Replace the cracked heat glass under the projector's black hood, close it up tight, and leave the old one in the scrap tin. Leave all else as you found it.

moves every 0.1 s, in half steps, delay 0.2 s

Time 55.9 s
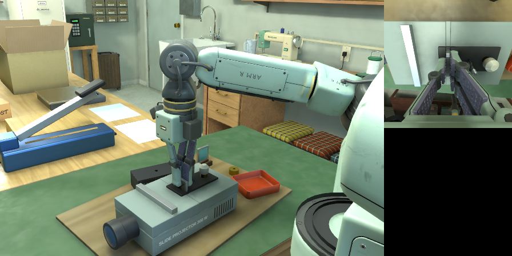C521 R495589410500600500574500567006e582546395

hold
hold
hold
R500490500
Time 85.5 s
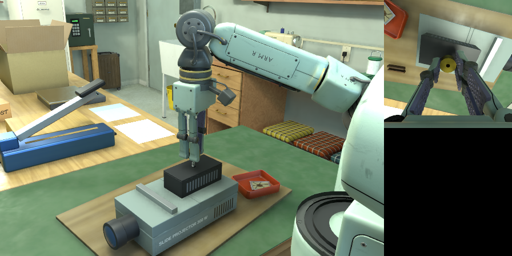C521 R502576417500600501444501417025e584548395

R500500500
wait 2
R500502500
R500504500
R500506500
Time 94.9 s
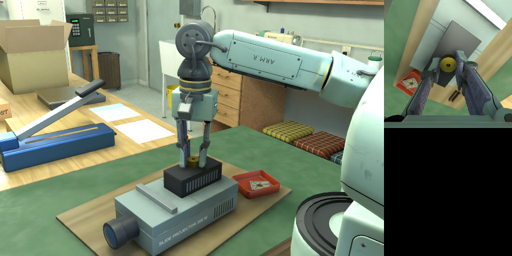C521 R502581417500600500407500537025e586542391

R498500499500614500500e500498500
R498500499500614500500e499500502
R498500499500616500500e499502502
R497500501500616500500e498498499
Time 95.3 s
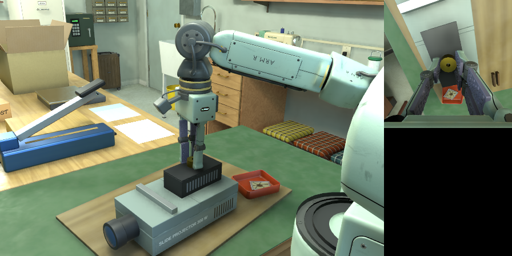C521 R502581417500600500465500594025e586543391

R499500502500614500500e499502502
R499500502500616500500e500500500
R499500502500614500500e500500500
R499500502500614500500e499502502
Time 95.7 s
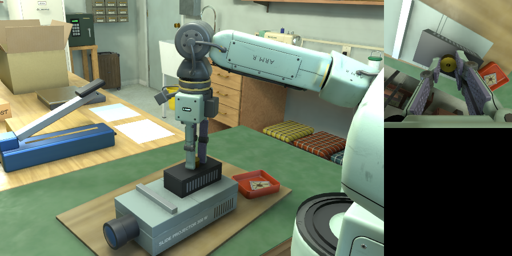C521 R502581417500600500546500589025e586543391

R499500502500614500500e500498500
R499500502500614500500e502502501
R499500502500616500500e500500500
R501500503500614500500e500502500
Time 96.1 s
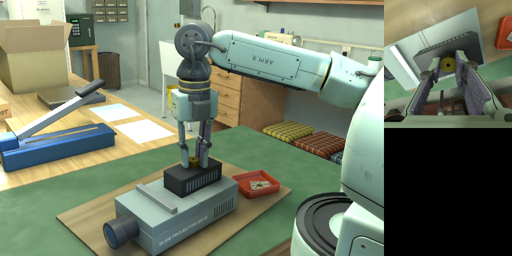C521 R502581417500600500597500526025e586542391

R502500501500616500500e502504501
R502500501500616500500e501498498
R502500501500614500500e501496498
R502500501500616500500e502496497
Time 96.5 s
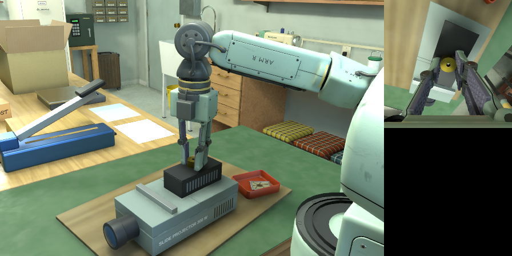C521 R502581417500600500584500446025e586543391

R502500501500606500500e499504502
R502500501500568500500e498506503
R502500501500526500500
hold
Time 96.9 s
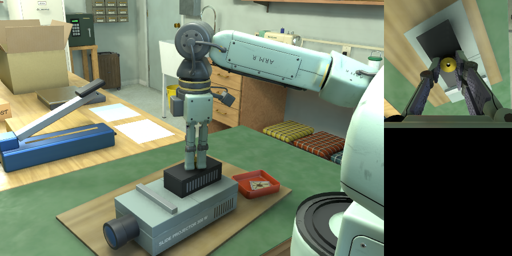C521 R502581417500600500518500402025e586543391

hold
R502500501500490500510
R500500500500476500500
R500500500500444500500
